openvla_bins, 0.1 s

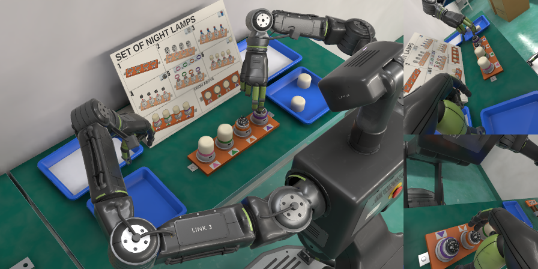R 167 -112 1434, 1 67 74, -11 74 -67, 73, tips 15 3 124, 23 91 125, 6 91 125, -10 41 65, -22 40 58. L -157 41 1217, 1 67 74, -62 58 -52, 40, tips 15 -9 124, 15 -84 125, 7 -43 74, -10 -40 66, -22 -39 59. Base. Camera 1106, 0 -67 -75

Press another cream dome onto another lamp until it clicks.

141 120 138 128 128 128 196 128 128 128 128 128 128 128 128 128 128 128 128 128 128 128 128 128 128 128 128 128 105 128 128 128 128 128 128 128 128 128 128 128 128 128 128 128 128 128 128
